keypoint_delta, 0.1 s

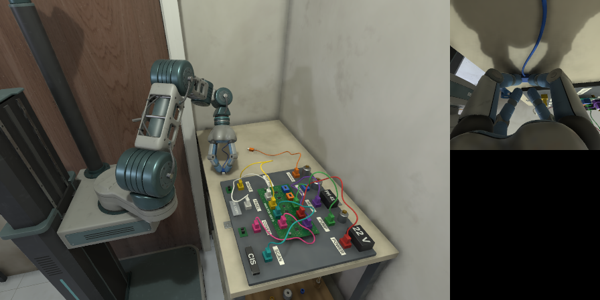R -31 538 680, -1 82 -58, 70 -41 -59, 22, tips 0 -21 156, 21 0 156, 0 20 155, -20 0 155. Base. Camera 562, -3 56 83, 100 5 0

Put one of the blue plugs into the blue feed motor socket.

R501501500501499499501499499t500500500i498500499m500500500r500500500 B500500500
